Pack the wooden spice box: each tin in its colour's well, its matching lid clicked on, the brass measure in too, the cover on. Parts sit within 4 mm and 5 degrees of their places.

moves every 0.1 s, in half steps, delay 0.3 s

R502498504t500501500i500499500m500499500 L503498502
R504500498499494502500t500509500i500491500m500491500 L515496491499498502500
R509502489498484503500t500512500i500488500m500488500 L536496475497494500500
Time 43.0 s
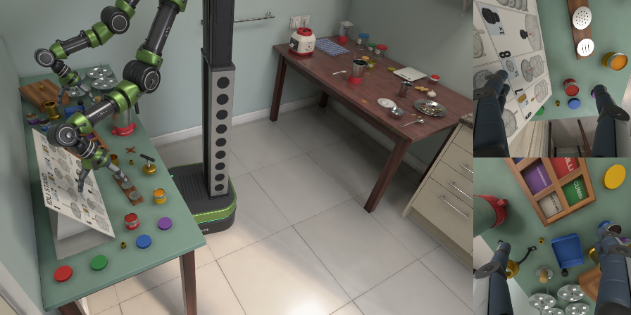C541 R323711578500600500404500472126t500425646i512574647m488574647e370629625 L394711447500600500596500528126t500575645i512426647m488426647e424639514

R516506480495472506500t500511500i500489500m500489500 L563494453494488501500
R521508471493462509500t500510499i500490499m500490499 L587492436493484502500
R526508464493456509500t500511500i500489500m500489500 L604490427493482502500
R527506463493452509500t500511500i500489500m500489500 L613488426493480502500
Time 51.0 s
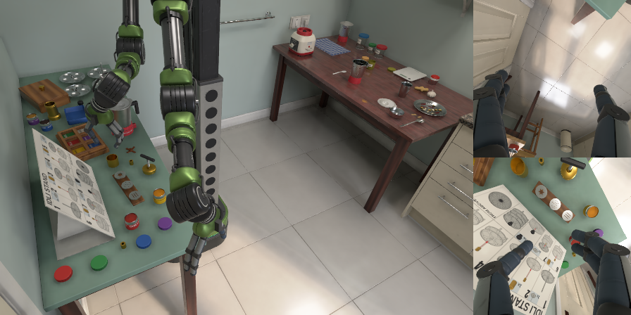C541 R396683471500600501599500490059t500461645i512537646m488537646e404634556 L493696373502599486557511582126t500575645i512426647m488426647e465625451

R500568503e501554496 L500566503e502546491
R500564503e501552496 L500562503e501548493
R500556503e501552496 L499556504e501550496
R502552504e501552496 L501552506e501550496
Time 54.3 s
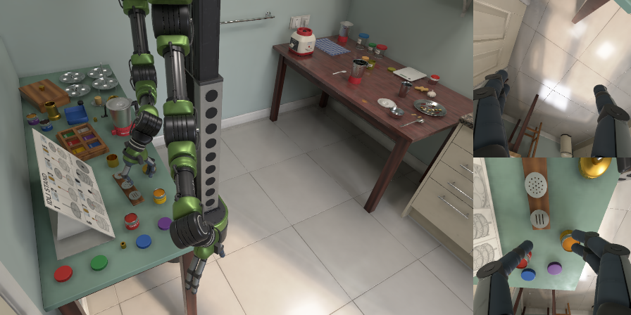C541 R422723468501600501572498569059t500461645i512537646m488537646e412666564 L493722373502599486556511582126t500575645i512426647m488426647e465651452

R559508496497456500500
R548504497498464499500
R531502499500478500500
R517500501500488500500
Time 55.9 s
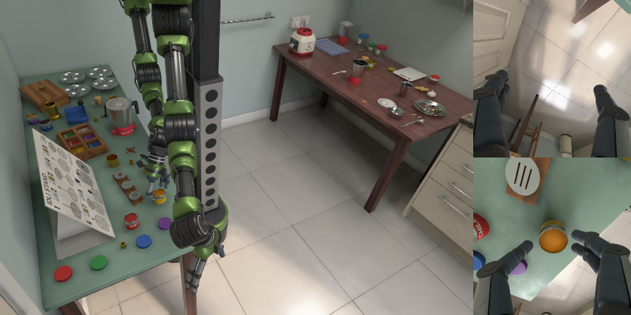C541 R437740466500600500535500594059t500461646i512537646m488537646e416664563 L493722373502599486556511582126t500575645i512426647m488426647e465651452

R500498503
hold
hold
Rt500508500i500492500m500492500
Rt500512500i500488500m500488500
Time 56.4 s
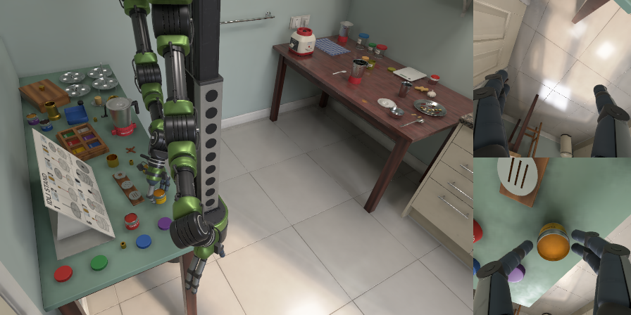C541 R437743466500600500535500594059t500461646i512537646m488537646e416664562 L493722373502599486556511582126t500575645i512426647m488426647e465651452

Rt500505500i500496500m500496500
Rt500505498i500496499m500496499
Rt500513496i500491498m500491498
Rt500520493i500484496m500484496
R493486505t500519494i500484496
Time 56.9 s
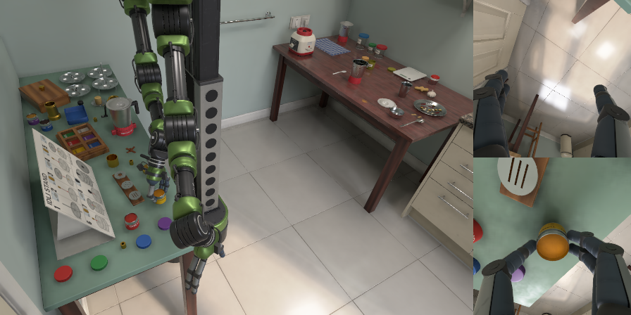C541 R437743466500600500535500594045t500468646i512531647m488531647e417664562 L493722373502599486556511582126t500575645i512426647m488426647e465651452

R484464510500504500500t500520495i500482496m500482496
R459446519500508500500t500519495
R430438534498512499500
R403440548500514500500t500520494
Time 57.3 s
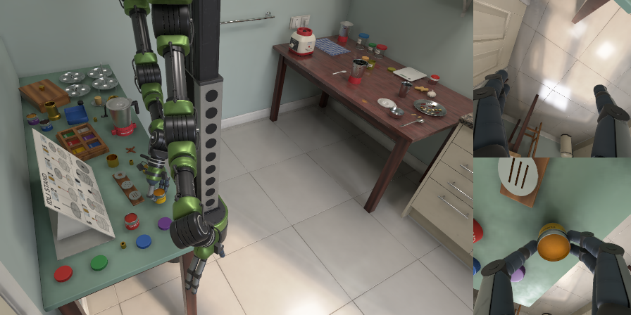C541 R437743466500600500535500594041t500471644i512530646m488530646e416664562 L493722373502599486556511582126t500575645i512426647m488426647e465651452

R387444556500516500500
R380450561500518500500
R379458562500518500500
R378466564502520501500
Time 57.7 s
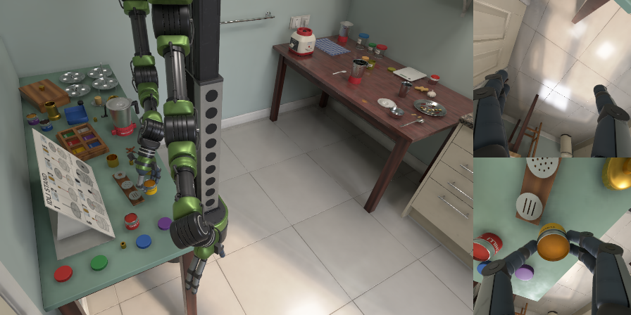C541 R426733471501600500541500591041t500471644i512530646m488529646e411670570 L493722373502599486556511582126t500575645i512426647m488426647e465651452

R378472567502520501500
R380478571502520501500
R380484573500520503500
R381490576500520503500
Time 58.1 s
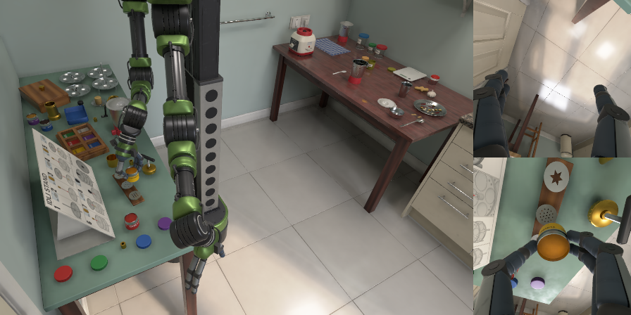C541 R406727481501600500550500586041t500471644i512530646m488529646e403677581 L492722373502599486556511582126t500575645i512426647m488426647e465651451

R381494576499520502500
R381494579500520500500
R384494579500520500500
R382492580502518501500
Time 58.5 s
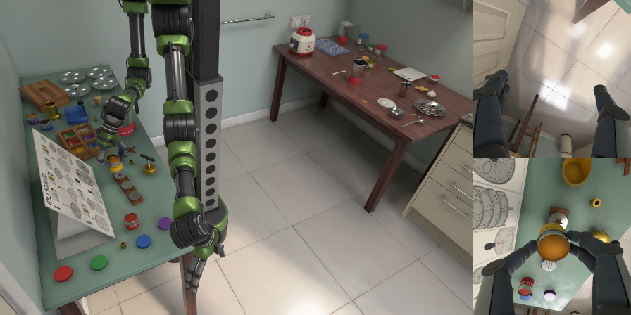C541 R387724492500600500560500580041t500471644i512530646m488529646e398681591 L492722373502599486556511582126t500575645i512426647m488426647e465651451

R382490580502518501500
R382486580502518501500
R384484579500518503500
R384484579499518502500
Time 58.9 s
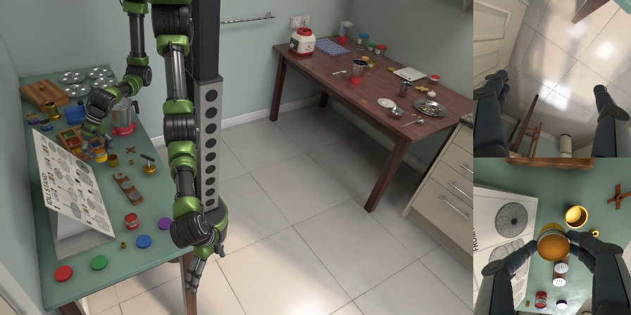C541 R368724505501600499568500573041t500471644i512530646m488529646e395683601 L492722373502599486556511582126t500575645i512426647m488426647e465651451

R384486579499518502500
R394494572500518500500
R411504560502516501500
R441512542502512501500
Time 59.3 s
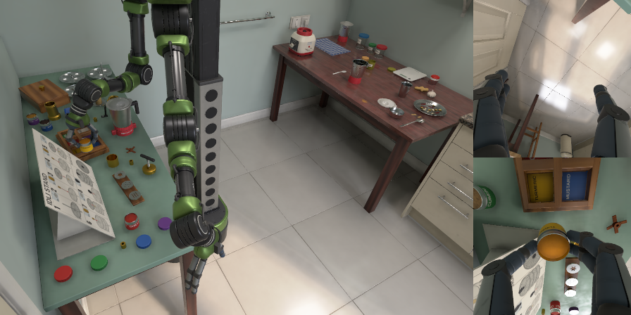C541 R349722517500600499575500566041t500471644i512530646m488529646e393684608 L492722373502599486556511582126t500575645i512426647m488426647e465651451

R467510525
hold
hold
hold
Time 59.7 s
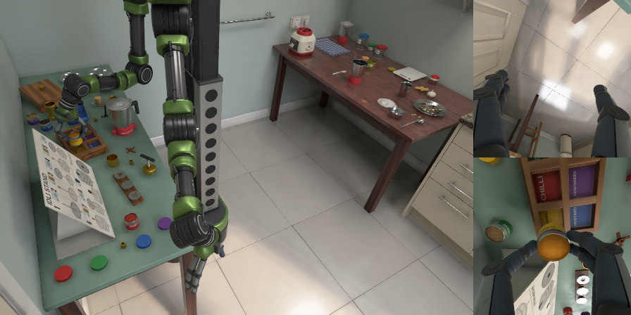C541 R336722526500600500580500560041t500471644i512530646m488529646e392685610 L492721373502599486557511582126t500575645i512426647m488426647e465651451

hold
R498524509501500498500
R496548512501500496500
R497566513
R498568509
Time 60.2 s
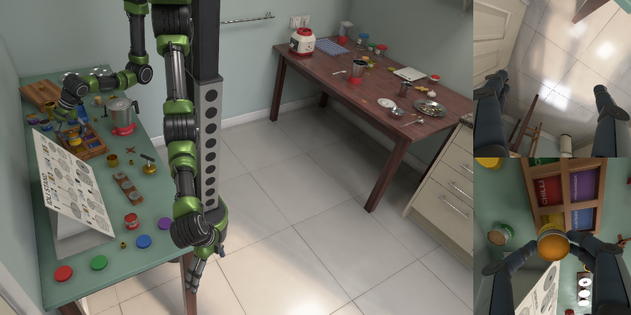C541 R335723527500600500581500559041t500471644i512530646m488529646e392685610 L493722373502599486556511582126t500575645i512426647m488426647e465651451

R501558506500500497500
R500546503
R500528503
R500514503
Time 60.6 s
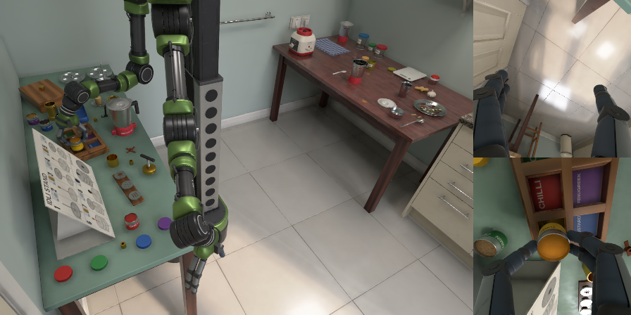C541 R334733528502600501581498559041t500471644i512530646m488529646e393685612 L492722373502599486557511582126t500575645i512426647m488426647e465651451

hold
hold
Rt500515497i500487497m500487497
Rt500505499i500495499m500495499
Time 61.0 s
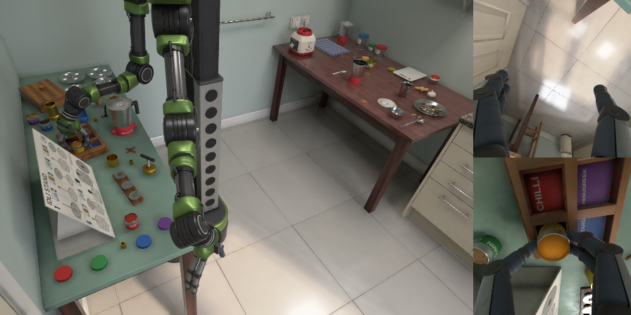C541 R334737528503600501581497559041t500471644i512529646m488529646e393685612 L493722373502599486556511582126t500575645i512426647m488426647e465651451

Rt500499500i500501500m500501500
Rt500498500i500502500m500502500
Rt500497500i500503500m500503500
Rt500497500i500504500m500504500
Rt500494500i500506500m500506500
hold
Rt500496501
hold
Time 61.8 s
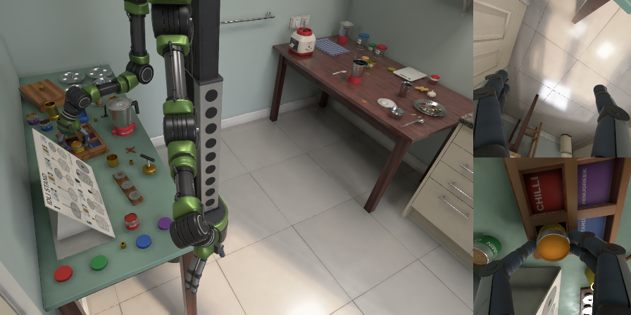C541 R334738529503600501581497559048t500467645i512533646m488533646e393685612 L492722373502599486557511582126t500575645i512426647m488426647e465651451

R500494503
R500474503
R497450498500502500500
R476434479499512502500
